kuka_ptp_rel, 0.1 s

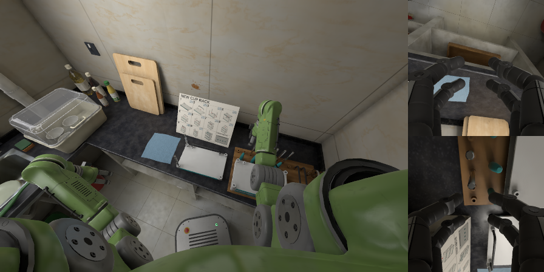R joints 23 0 53 56 125 141 -52, 500 -372 180, -1 1 -100, -90 43 1, 34, tips 19 -25 147, 18 25 147, -18 25 147, -18 -25 147. L joints 44 -10 40 93 126 156 -30, 397 435 206, 22 -6 -97, 26 96 0, 32, tips 18 24 146, 18 -24 147, -18 -24 147, -18 24 147. Torso joints 800. Base. Camera 105 -12 858, 57 -9 -81, -16 -99 0

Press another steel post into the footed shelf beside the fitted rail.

R: PTP_REL {A1 0.19, A2 0.41, A3 -0.28, A4 -0.25, A5 0.17, A6 -0.23, A7 -0.02}
R: GRIP(34.2)
L: GRIP(31.6)
